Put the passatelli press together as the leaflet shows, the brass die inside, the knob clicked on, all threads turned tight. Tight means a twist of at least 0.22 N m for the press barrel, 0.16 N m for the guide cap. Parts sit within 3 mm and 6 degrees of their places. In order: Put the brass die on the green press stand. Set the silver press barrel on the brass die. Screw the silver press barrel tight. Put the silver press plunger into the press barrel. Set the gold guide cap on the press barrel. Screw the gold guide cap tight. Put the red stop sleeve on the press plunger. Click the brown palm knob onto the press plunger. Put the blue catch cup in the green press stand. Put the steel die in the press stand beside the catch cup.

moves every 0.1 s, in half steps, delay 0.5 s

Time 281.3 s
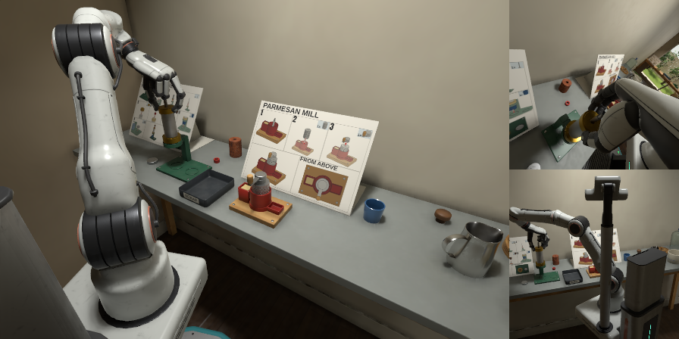C531 R418577491500600501599500485050t523531677i535602678m509602678r485561579l469560573e418520392

R501496496502430501500t498494500i499505500r500500505l501497507
R499496496501422502500t498497500i499503500r500498506l501498505
R501496496503416503500r501495506l502497505
R501498496503412503500t499501500r500497506l501498504
R502496494503416503500r500498505l501498504
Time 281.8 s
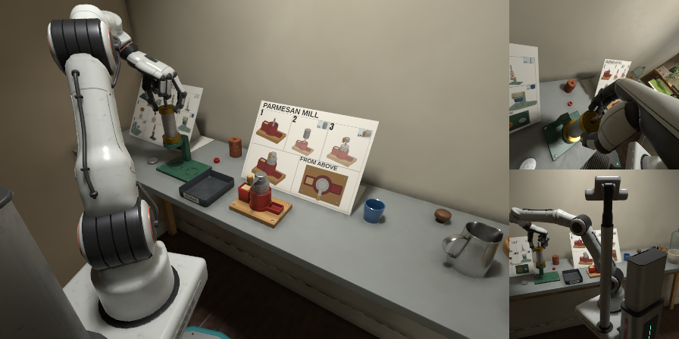C531 R418577491500600499600500506057t524527677i535605678m509606678r485561580l469560573e419518389

R502496494503418503500
R503496497505426504500r500500503l500500502
R503496497505434505500
R503496497503442505500r500501502l500501502
R502496499503446503500
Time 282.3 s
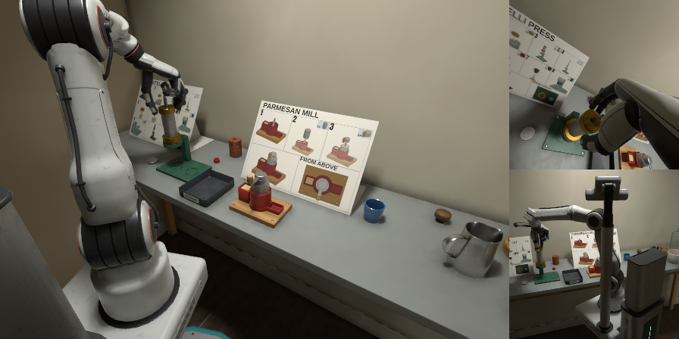C531 R418577491501600498567501574065t521523677i534609678m509609678r486557589l470555581e427508367

R502496499503448503500
R502498499501448502500
R504498499501448504500
R502498499501448504500
R504496501501444504500
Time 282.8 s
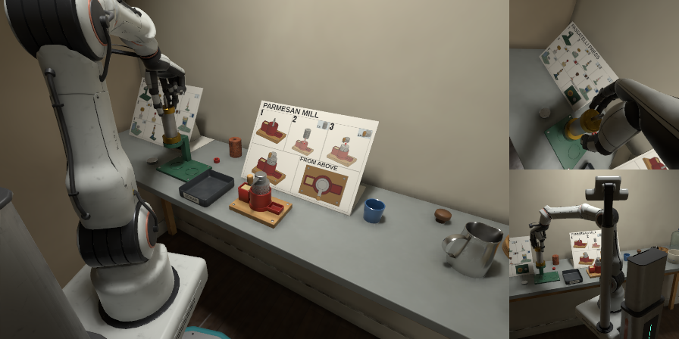C531 R418577490501600499509501600064t521523677i534609678m509609678r486557593l469555584e432506356

R502498501501442502500
R502498499501442504500
R502498499499438504500
R502498501499430504500
R502500501499424502500
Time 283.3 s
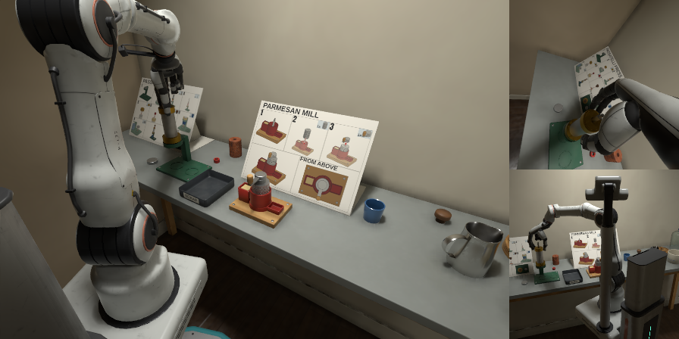C531 R418577490501600500460501592064t521523677i534609678m509609678r486557594l469555585e434506359

R502500499498422501500
R502498499498418501500
R502500501495422503500t500505500i500495500m500495500
R500500500495434503500t500511500i500490500m500489500
R498500499496450501500t500505499i500498499m500498499l501500499
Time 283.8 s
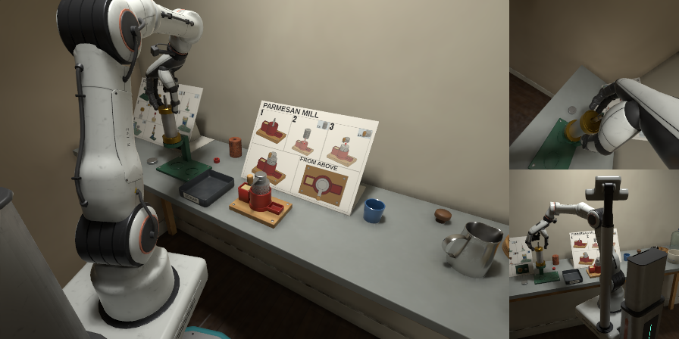C531 R418577491501600501414500552064t521524677i534609678m509609678r486557594l469555585e437510373

R501498498496470499500t501509498i499497499m500497498r500500497l501501497
R501500496496486499500t501515497i499495499m500495498r500500496l501501496
Rt501516497i499492499m500492498r500500496l501501496
Rt501517497i499491499m500491498r500500496l501501496
Rm500491498r500500496l501501497
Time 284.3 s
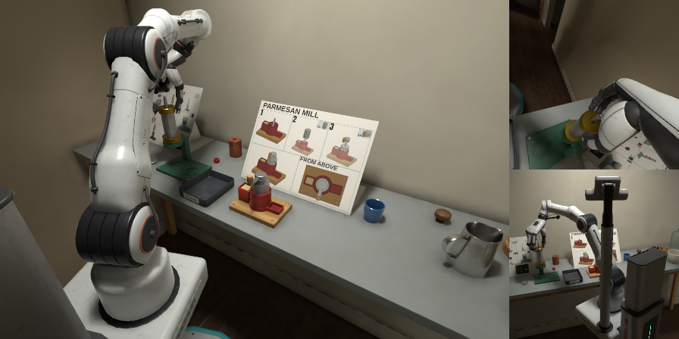C531 R418577491500600502401500485052t521530677i534603678m509603679r486557594l469555585e440522397

Rr500501496l500501497
R501498496500510500500r500501496l500500497
R501500496500530500500t501518496r500501496l500501497
R501500496500552500500
R501500496500570500500r499501497l500501497
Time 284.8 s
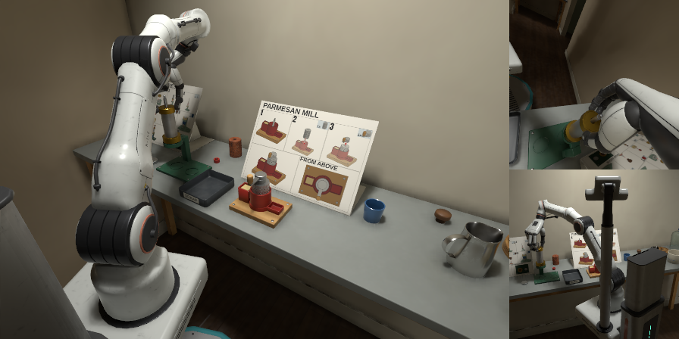C531 R419577491500600500403500475050t521531676i533602678m509603677r486557588l470557579e439526402

R501500496502580501500
R501500496504582499500r499502498l500501498
R501500496504582499500
R501500496502578499500
R501500496503572497500
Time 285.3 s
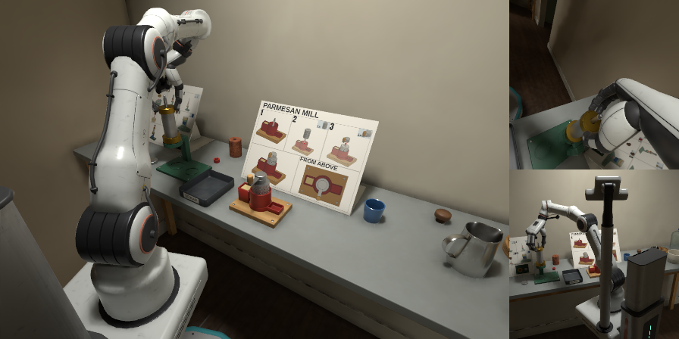C531 R418577491500600499400500503050t521531676i533602678m509602677r486558582l470558575e440521396

R501500496503566497500
R502500494503562497500
R502500494503558497500
R501502496501554496500
R501502496501554498500
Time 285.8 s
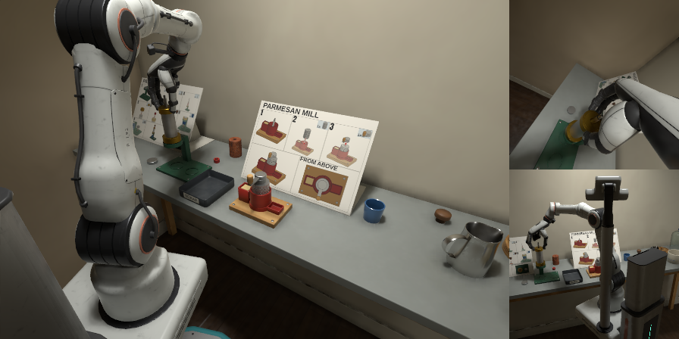C531 R418577491499600498428501570050t521531676i533602678m509602677r485560580l469560572e437509372

R501502496501554498500
R501502496499554496500
R501502496499554496500
R501502496499556498500
R503500497499556498500
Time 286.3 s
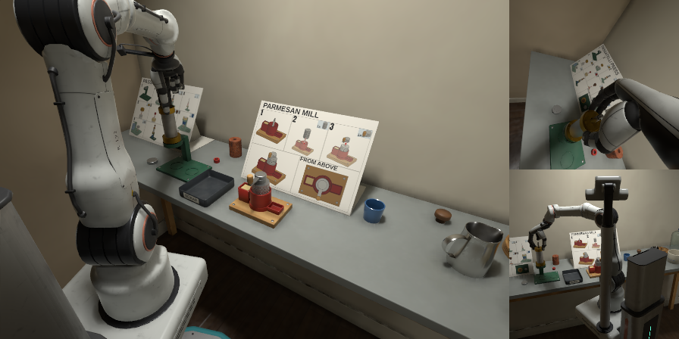C531 R418577491499600499476500597050t521532676i533602678m509603677r485560580l469560572e434506358

R503500497499546498500t503517497i499491498r500501499
R503500497499536498500
R503500497499532498500
R503500497499532498500
R503500497498534499500t506517497m499490498
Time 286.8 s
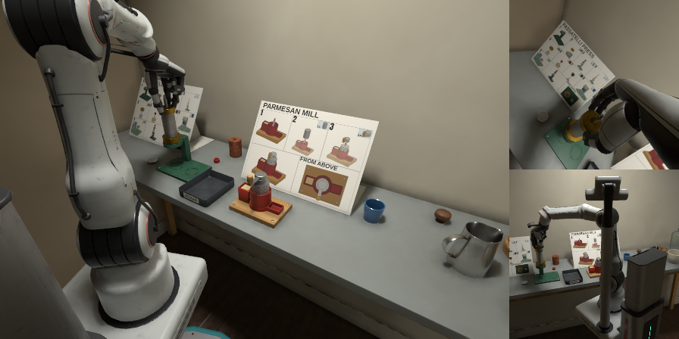C531 R418577491499600500528500596050t520532676i534603678m509603677r485560580l469560572e432506356

R503500497498530499500
R501500498498522499500t509517497
R500500500498514499500
R500500500498512499500t511517497m499493498
R500500500500512500500
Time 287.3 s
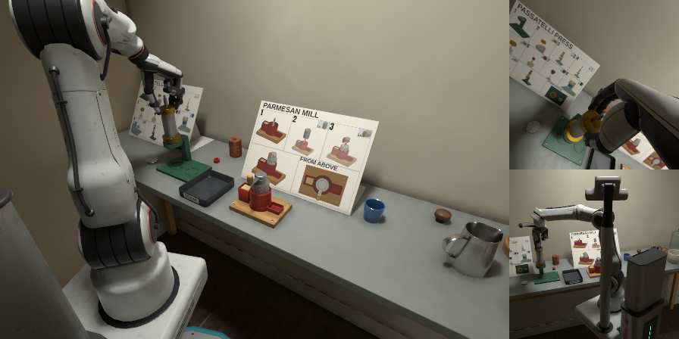C531 R418577491500600501558499582050t517532676i535602678m510603678r486561579l469560572e430506360

R501498498500496500500t513518497
hold
hold
Rt506518497i497490498
hold
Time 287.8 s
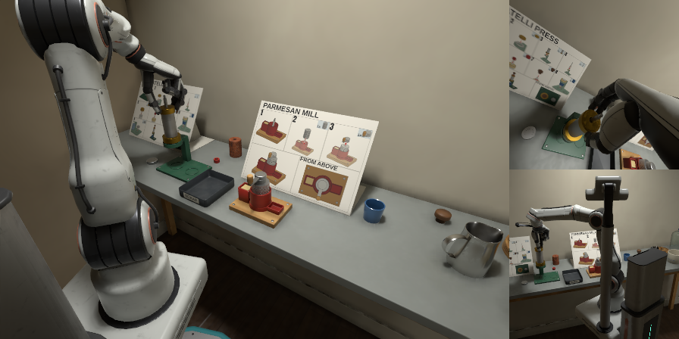C531 R418577491500600500570500571049t516532676i535602678m508601678r486561579l469560572e428507364

Rt503509499i499495499m500497499
Rt501500500i501500500m501500500
Rt500499500i501501500m500501500
Rt500499500i500502500m500502500
Rt501498500i500502500m500502500
R502498499t501498500i500503500m500503500
Rt500493500i500505500m500506500r500500504l501498504
Rt500494500i499503500r500498505l500498504
Rt500496500i499502500m501503500r500497510l501497508
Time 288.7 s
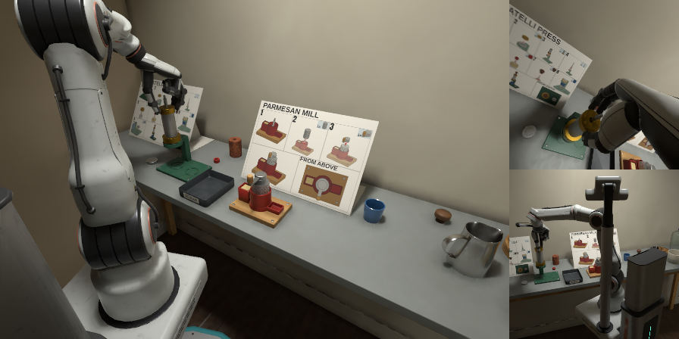C531 R418577491500600500568500573052t521530677i535604678m508602678r486561579l469560572e428507364

Rm501501500l500499505
Rr500500505l500500504
Rr500500503l501500502
Rr500500503l501500502
Rl501500502
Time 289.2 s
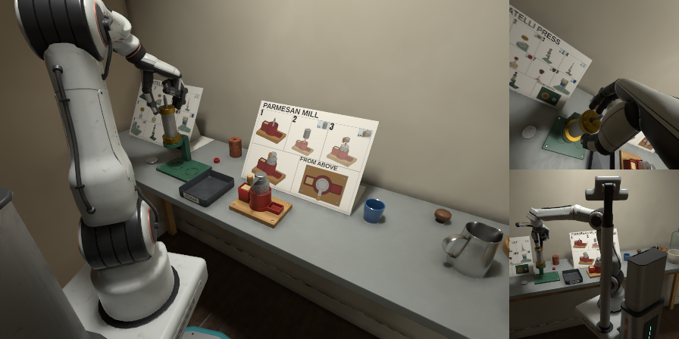C531 R418577491500600500568500573064t521524677i534609678m508609678r486560583l469558575e428507364

Rr500499502l500500502
R501484498l500499502
R501458498
R501434498
R502422499l501500500
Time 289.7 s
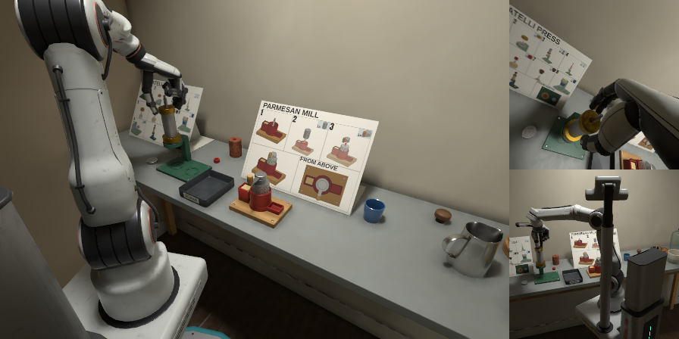C531 R418577491500600500568500573066t521523677i534610678m509610678r486558592l470556582e428507364

R511418497500496500500t500506500i500495500m500495500
R528418496500488500500t500512500i500489500m500489500
R547462486499482502500t500512500i500489500m500488500
R564536472499480502500t500511500i500489500m500488500
R570592464500480500500t500508500i500496500m500495500
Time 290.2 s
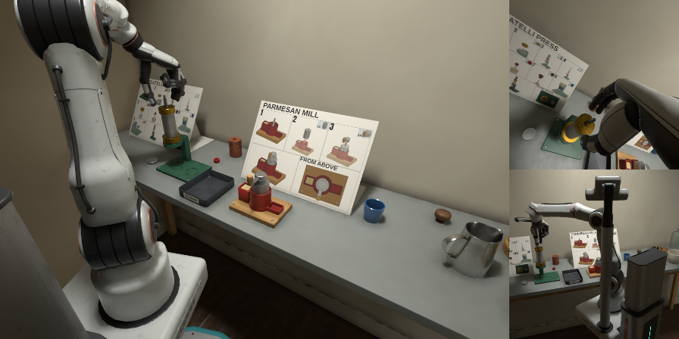C531 R418567491500600500568500573066t521523677i534610678m509610678r486557594l469555584e428507364

R570606464502480501500t500503500i500496500m500496500
R570610474502480501500t500499500i499500500m500499500
R565614489502480501500t500504499i499497500m500496499r500501499l500500499
R559620510502480501500t500502500i500499500m500499500r500501500l500500501
R552616529502480501500t500505499i500499500m500498500r500500499l501500500
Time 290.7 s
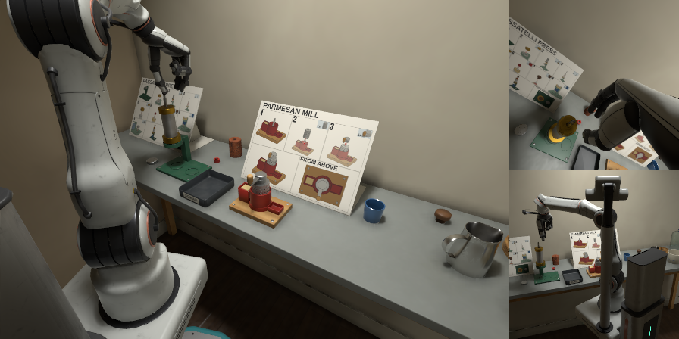C531 R429562487500600499557501582037t522537677i534596678m509595678r486557594l470556584e431506358

R545616546502482499500t500510498i500496499m500496499r500500496l500501497
R539610559502482499500t500499500i500499500m500501500r500499500l500500501
R535604562502482501500r500500501l500500501
R532592557504484501500m500503501
R522576541504488499500
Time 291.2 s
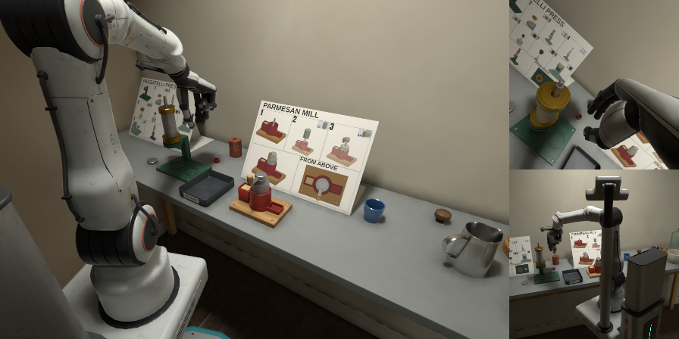C531 R446592486499600499539501592029t522541676i533593678m509591678r486557594l470556584e434505352

R512558522504494499500
R505534505
R502512499
R501502498
hold
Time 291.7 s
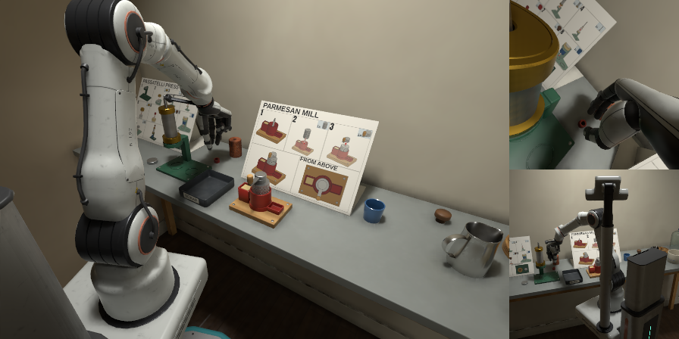C531 R456622502500600498522502597030t522541676i533592678m509592678r486557593l470556584e439512379

hold
hold
hold
R498498499
hold
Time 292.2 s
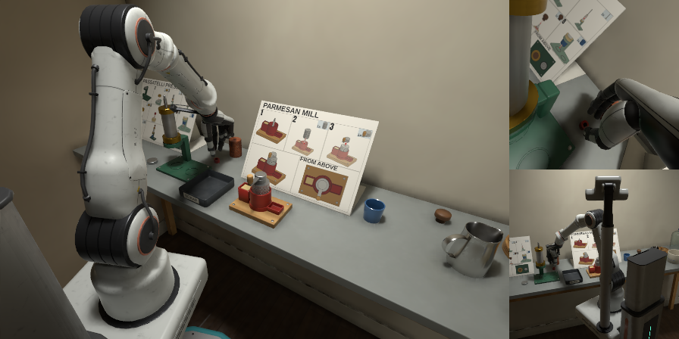C531 R457626503500600500522500598030t522541676i533592678m509592678r486557593l470556584e440513381

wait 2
R502514499500504500500
R505528497500508500500
R505534497500508500500
R503530497
R501528498
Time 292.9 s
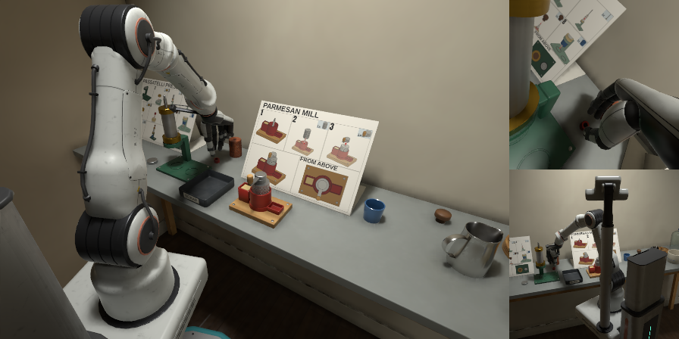C531 R457627504500600500522500598030t522541676i533592678m509592678r486557593l470556584e440513381

R501522498
R501512498
R501502496
hold
Rt500503500i500498500m500497500
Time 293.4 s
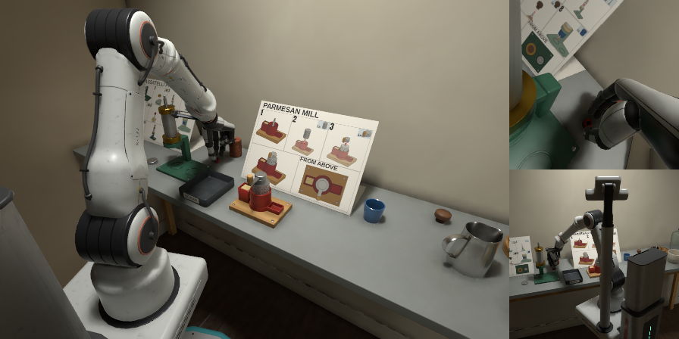C531 R457633504500600499526501596030t522541676i533592678m509592678r486557593l470556584e440514384

Rt500505500i500496500m500495500
Rm500495500
Rt500504500i500496500m500495500
Rt500504500i500496500m500495500
Ri500496500m500495500
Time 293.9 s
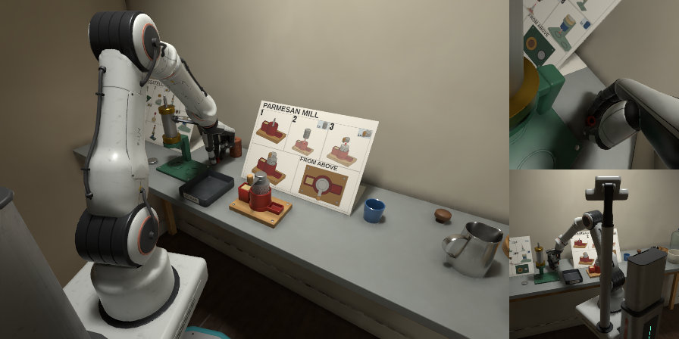C531 R457637504500600500526500596030t522541676i533592678m509592678r486557593l470556584e440515386

Rt500501500i500499500m500499500
Rt500506498i500498499m500498498r500500498l500500499
Rt501511496i499496498m500496497r500500496l501500496
Rt501512496i499495498m500494497r500500496
Ri499494498r500500496l501501496
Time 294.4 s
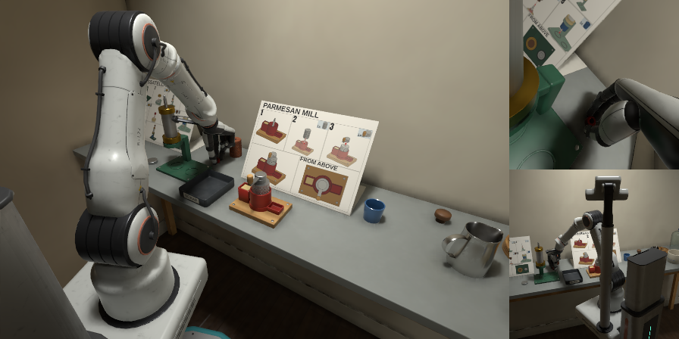C531 R458637504500600500526500596018t522546677i533587678m509585678r486557593l470556584e440515386

Rr500500496l501501496
Rr500501496
Rr500501496l500501497
Rr499501496l500501497
R501494498
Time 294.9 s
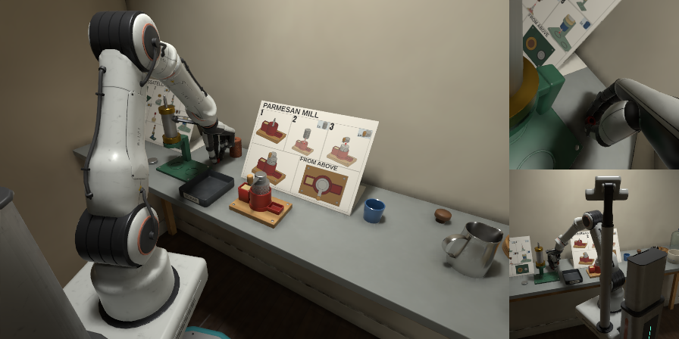C531 R458637504500600500526500596015t522548676i534586678m509584677r486557590l470556581e440515386

R501472496r499501497l500501497
R504446493
R505420476502496499500
R500404463504494499500r500502499l500501499
R481390470502492499500
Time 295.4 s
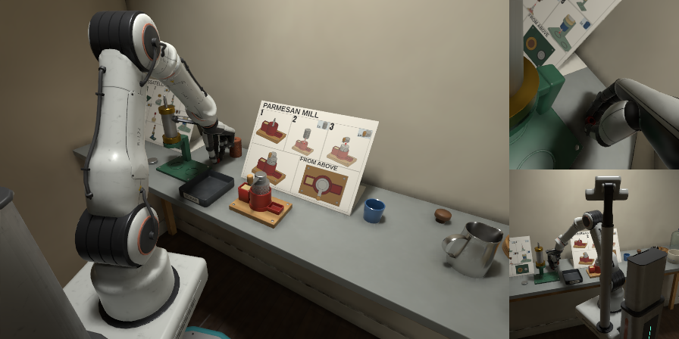C531 R458637504500600500526500596015t522548676i534586678m509583677r486558584l470558576e440515386

R461386485498492499500
R447386496496494499500r500502499
R444386499494494498500
R443384496496494501500
R446386493498492501500
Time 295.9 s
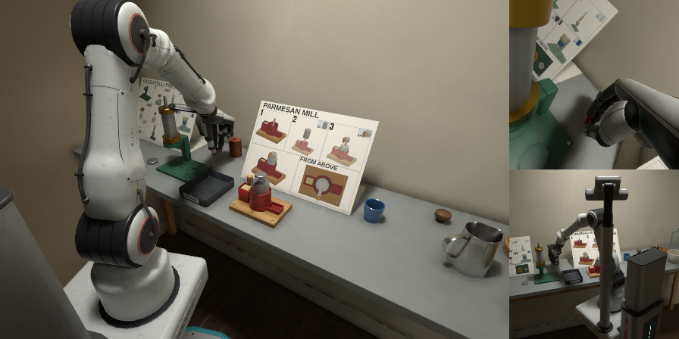C531 R458621499501600502524498597015t522548676i534586678m509583677r486559580l469559573e439510374

R447384489498492499500
R446384487498494499500
R442388486498494501500
R438394485498492501500
R435412486499492502500
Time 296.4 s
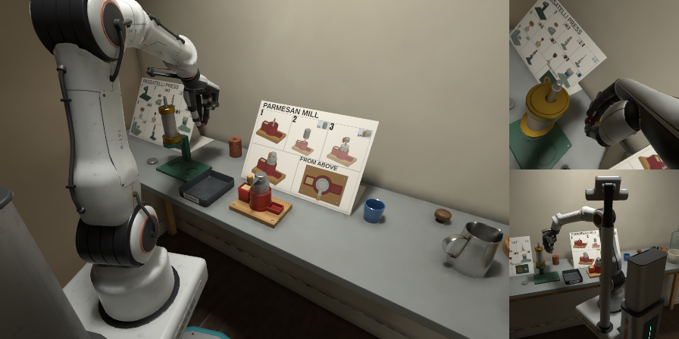C531 R445591497502600501518499598015t522548676i534586678m509583677r486561579l469560572e435507362

R435434486499490504500
R453476491496492505500
R471506494
R488514497
hold
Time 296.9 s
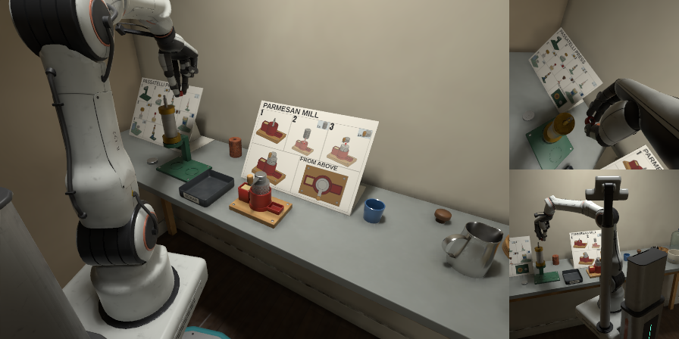C531 R429561493503600501512499599015t522548676i534586678m509583677r486561579l469560572e433506357

hold
hold
hold
R501502498
R501506498
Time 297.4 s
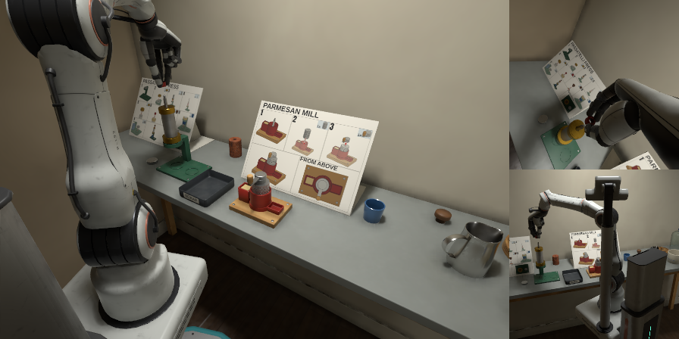C531 R418554491501600500507500600015t522548676i534586678m509583677r486561579l469560572e432506356

R501508496
R504508495
R504510495501500502500
R501510496
R501508496
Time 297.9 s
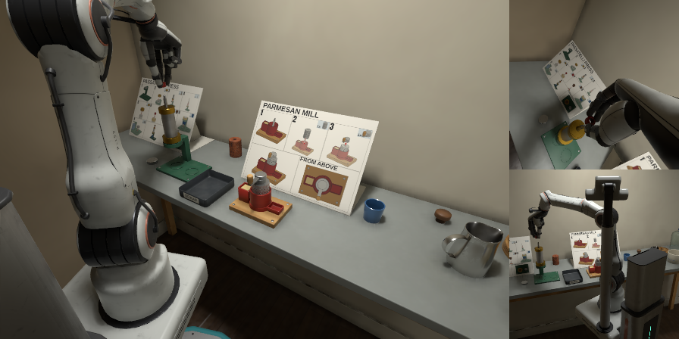C531 R418555491500600500507500600015t522548676i534586678m509583677r486561579l469560572e432506357

R503508497
R503508497
R502508499
R501510498
R501510496
